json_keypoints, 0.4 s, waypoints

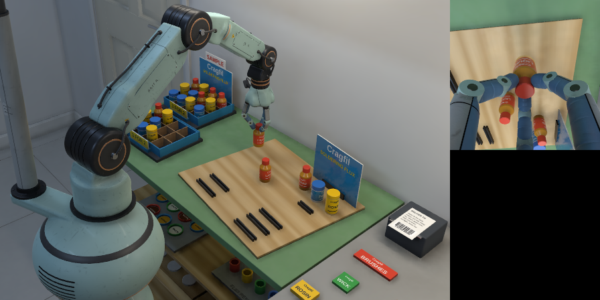R 592 -154 137, 1 0 -100, 43 -90 1, 19, tips 0 -18 146, 15 9 146, -16 9 146. Base. Camera -823 -794 1064, 73 40 -55, 48 -88 0
{"arm": {"points": [590.1, -153.8, 256.6, 583.3, -136.6, 136.5, 600.2, -171.8, 136.8], "thumb": [0.0, -17.5, 146.1], "index": [14.8, 8.6, 145.9], "middle": [-15.7, 8.6, 146.3]}, "base": [0.0, 0.0, 0.000]}

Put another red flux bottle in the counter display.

{"arm": {"points": [573.5, -58.9, 267.6, 569.5, -48.2, 147.5, 579.9, -70.0, 147.7], "thumb": [0.0, -7.6, 141.1], "index": [3.9, 2.5, 139.9], "middle": [-3.6, 0.7, 139.3]}}
